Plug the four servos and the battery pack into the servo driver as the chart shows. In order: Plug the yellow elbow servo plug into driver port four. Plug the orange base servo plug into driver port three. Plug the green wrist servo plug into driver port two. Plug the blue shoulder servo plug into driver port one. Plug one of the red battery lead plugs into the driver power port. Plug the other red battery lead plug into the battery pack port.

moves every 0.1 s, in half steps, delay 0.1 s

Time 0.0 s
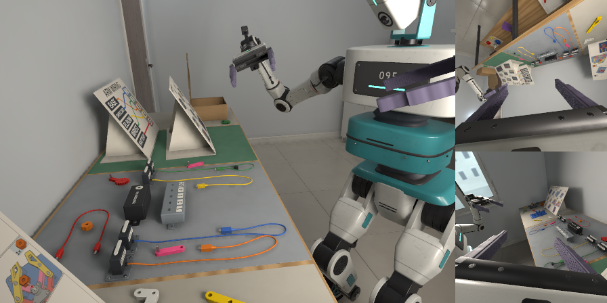C522 R521533495497533406408537516128e564571576 L575531390422538549450509414128e658574348

hold
B500500495
B500500484
B500500468
R500500502 L498500502 B500500454
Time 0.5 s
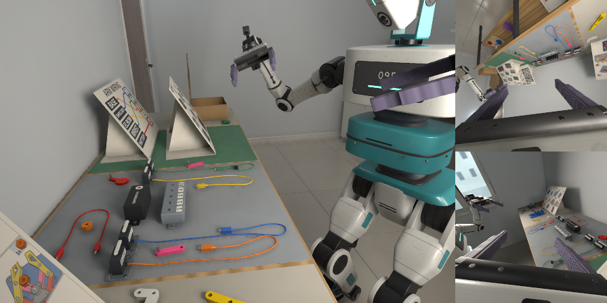C522 R523533501492533406409537521128e569571580 L571531393424538553446509416128e652574347

B500500443
R500500502 B500500436
R500500502 B500500432
B500500433
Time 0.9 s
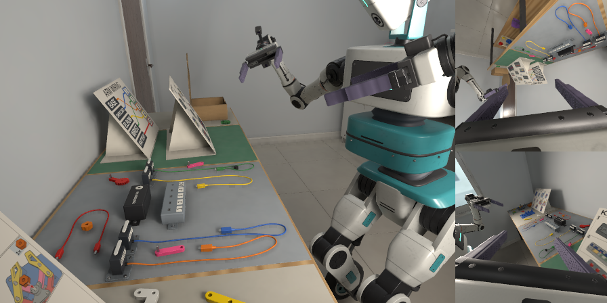C522 R529533521477533409414537535128e585572588 L559531406434538565433509427128e634574347

L500500500 B500500438
B500500447
B500500459
R500500498 B500500473
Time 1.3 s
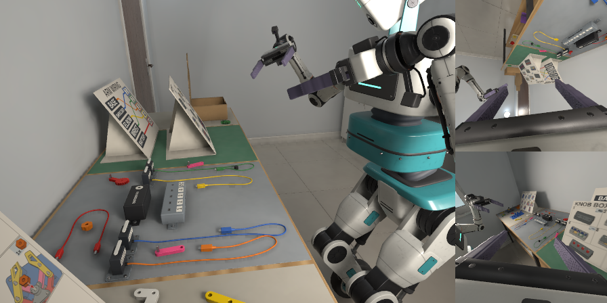C522 R541533541459533415422537552128e612572597 L547531423448538577420509441128e607574351

B500500488
R497500496 L502500498
hold
R500500500 L500500498
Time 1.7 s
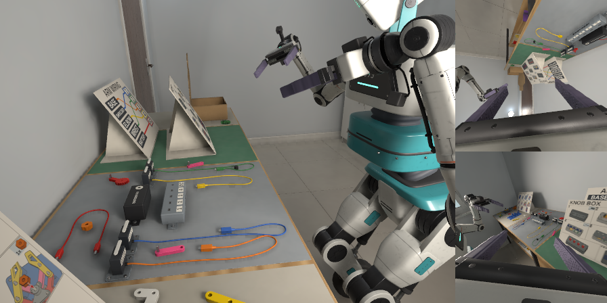C522 R542533543458533416424537553128e615571598 L546531424450538578419509443128e604574352

hold
hold
hold
L489512498500502498500
L477526496501506496500
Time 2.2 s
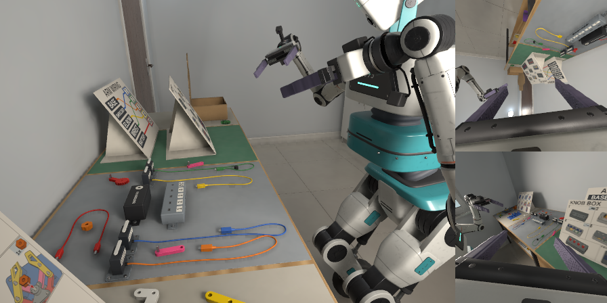C522 R542533543458533416424536553128e615571598 L545532424450538578418510443128e604574352

L465538501504510497500
L457544508508514498500
L444544525517516503500
L430536540528518509493
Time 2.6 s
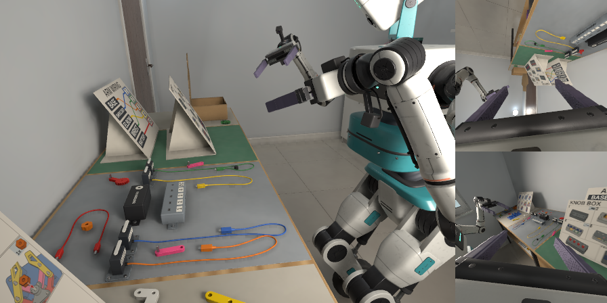C522 R542533543458533416424536553128e615571598 L536541427459532585413514453128e603582359

L423514554538512517500
L418490561545504522464
L413468556549492523500e476550605
L409456544549482521460e478542608
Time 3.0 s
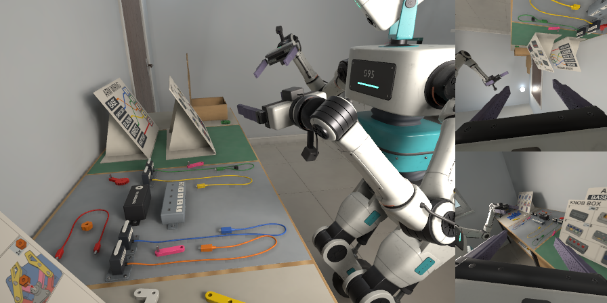C522 R542533543457534416424536553128e615571598 L517540439462497592408514462094e598594379

L403454533547472513467e484532605
L396458522546466507464e487524602
L392472513541458500500e492516597
L395488506533456492500e497510580
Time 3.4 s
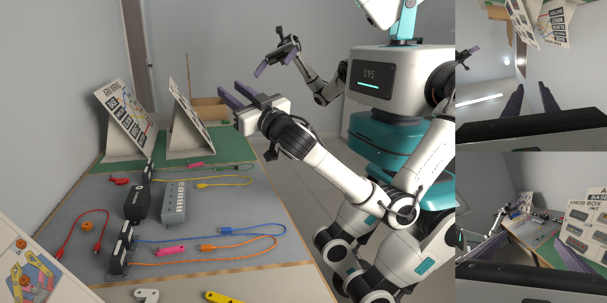C522 R542533543458534416424537553128e615571598 L495532445443465574418524448040e594599401

L437494500519470492500e501502518
L479496498e505498452
L499498494502496500500e505490424
Le503484422
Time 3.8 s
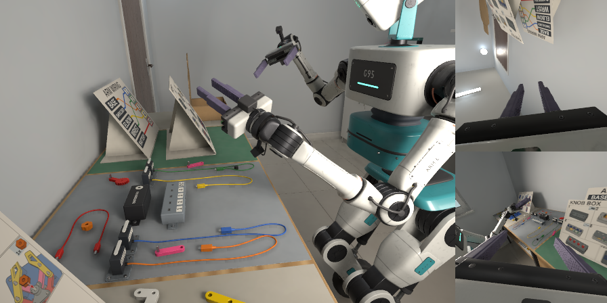C522 R542533543458533416424537553128e615571598 L486532445432462563426531440040e595599396

Le502478426
Le499474433
Le498472439
Le496470446
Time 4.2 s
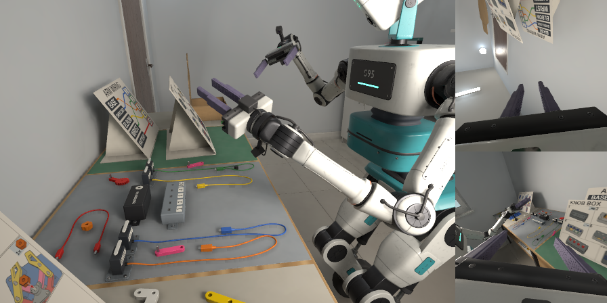C522 R542533543458533416424537553128e615571598 L487531445432462563427531440040e595593381

Le495472454
Le497474464
L486506501502496498496e492470469
L450522506508478486500
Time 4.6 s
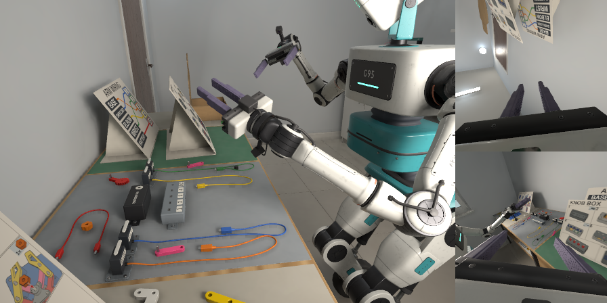C522 R542533543458533416423536553128e615571598 L485532445431462562428532439040e594587372

L422542509511462475500
L424566507506456466500e441414479
L434592505496456458500
L453610511487460454500
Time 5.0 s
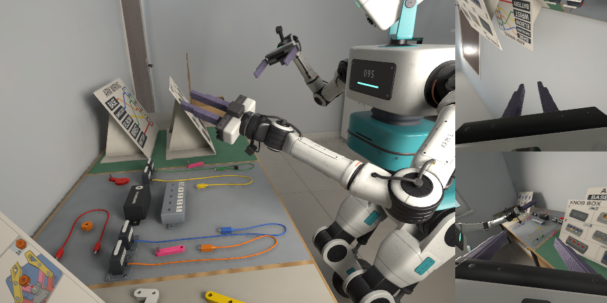C522 R542533543457533416424537553128e615571598 L471543447411475539454547425036e585575369

L474616515481466453500
L498618513474470452500
L518616509470474451500
L535610503466476450500
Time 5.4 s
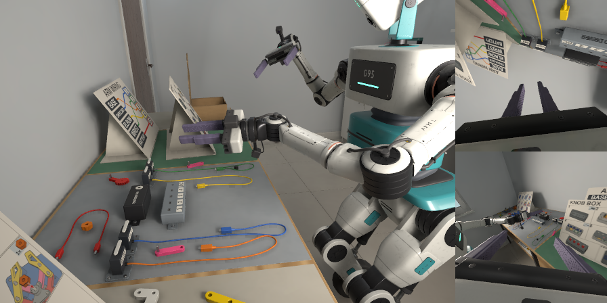C522 R542533543458533416424536553128e615571598 L468572450402517512496540409036e573564377

L548602497462480452500
L553584490463484458500
L552564486466486464500
L546546485472490473500
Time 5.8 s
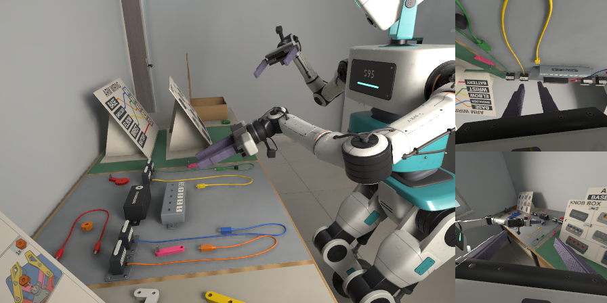C522 R542533543458533416424537553128e615571598 L478589448411545493515515402036e569561384

L534530487480494480500
L519514492489496488500
hold
hold
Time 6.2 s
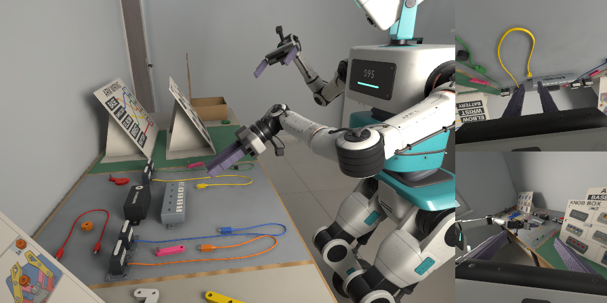C522 R542533543458533416424537553128e615571598 L484595446418554483520500402036e567560388

hold
L487502498500500500486
L475504497
L471516496
L473528497502500502500
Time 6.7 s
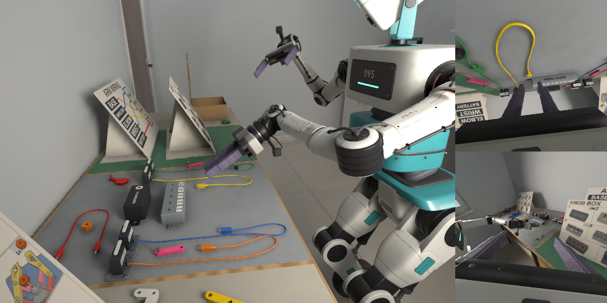C522 R542533543458533416424537553128e615571598 L480596446418555483520500402022e567560389

L484536499
L492534500
L496526499
L500518500
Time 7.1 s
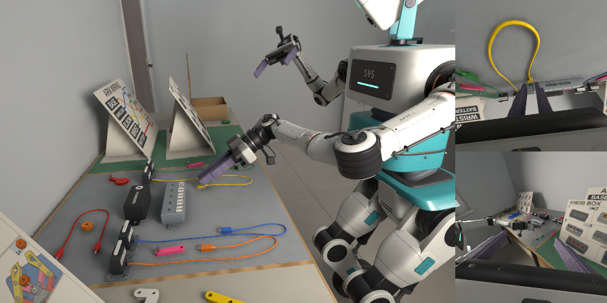C522 R542533543458533416424537553128e615571598 L477602445418554483521500402022e567563390

L500510500
hold
hold
L500502500500500498478
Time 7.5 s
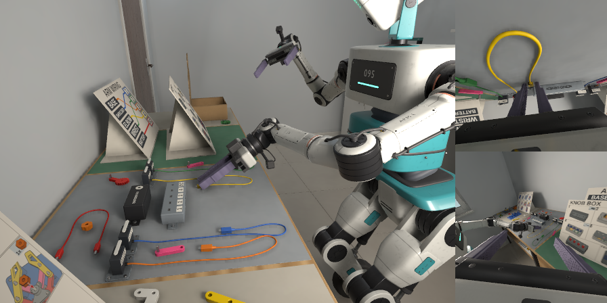C522 R542533543458533416424536553128e615571598 L477605445418554483521501402022e568564391

hold
hold
hold
hold
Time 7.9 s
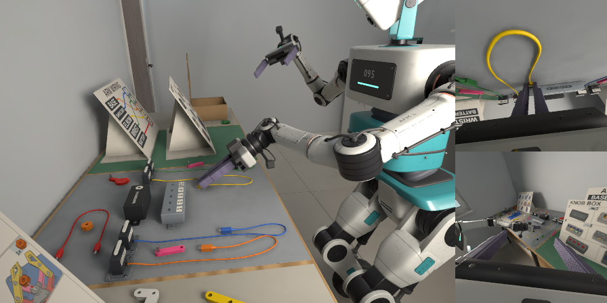C522 R542533543458533416424536553128e615571598 L477605445418554483520501402012e568563390

hold
hold
hold
L500486500
L498468498
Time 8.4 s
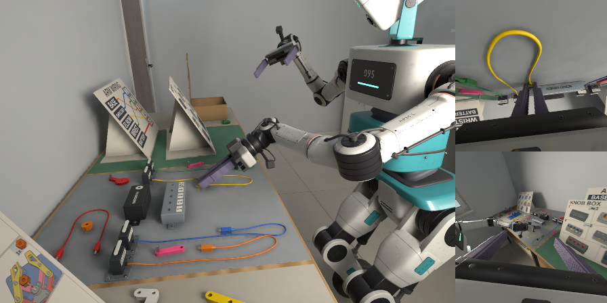C522 R542533543458533416424537553128e615571598 L477605445418554483521500402012e568563391

L497446494502498502500
L497436493508494500500
L494436491529482501500
L492442489549466503500
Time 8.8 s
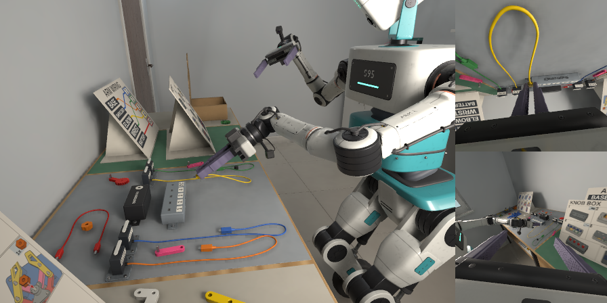C522 R542533543458533416424537553128e615571598 L476592444418555483524506403012e566559389

L491454487562458502500
L492468489564454504500
L492476489564452504500
L491480487562452502500
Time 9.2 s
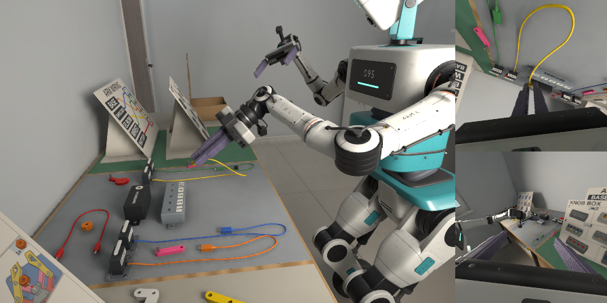C522 R542533543458533416424537553128e615571598 L474583442423562485552548429012e567561391

L489482488561450500500
L489484488561448500500
L491488487559448501500
L491492485557446501500
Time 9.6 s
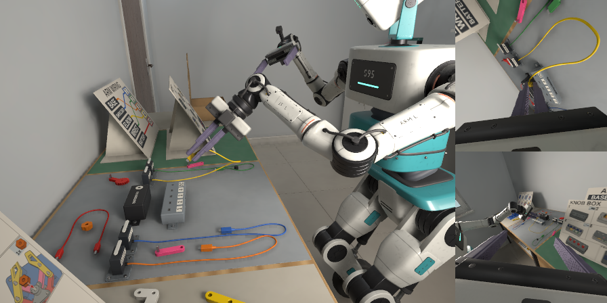C522 R542533543458533416424537553128e615571598 L472579439428568487570570484012e567564396

L489494488557444501500
L487496486555444499500
L489498486555442499500
L489502488555442499500
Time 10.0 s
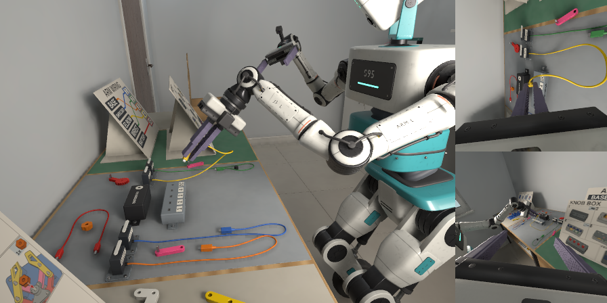C522 R542533543458533416424537553128e615571598 L470578436434574489564563544012e566565403

L488506488553442498500
L487508486550440496500
L488508488550438496500
L488512488548438497500
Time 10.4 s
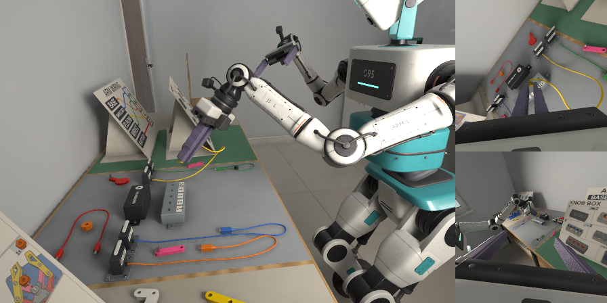C522 R542533543458533416424537553128e615571598 L467579433439579492538538584012e565565408

L485520487546438497500
L483530485540444498500
L479542486524466499500
L480550490510486500500
